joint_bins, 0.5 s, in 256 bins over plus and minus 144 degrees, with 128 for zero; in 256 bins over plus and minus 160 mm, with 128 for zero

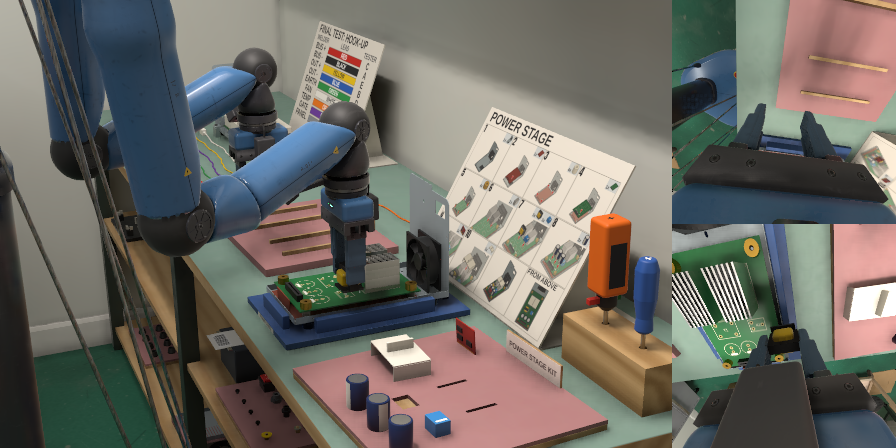R joints -25 2 105 0 -107 24, 407 -62 103, 0 -1 -100, 1 -100 1, 41. L joints 7 -8 122 0 -113 -97, 368 252 137, 0 0 -100, 100 0 0, 50. Torso joints 729. Base. Camera -138 -1462 704, 33 88 -33, 93 -36 -3

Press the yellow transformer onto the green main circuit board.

119 135 116 128 132 138 77 128 128 128 128 128 128 136 128 128 128 128
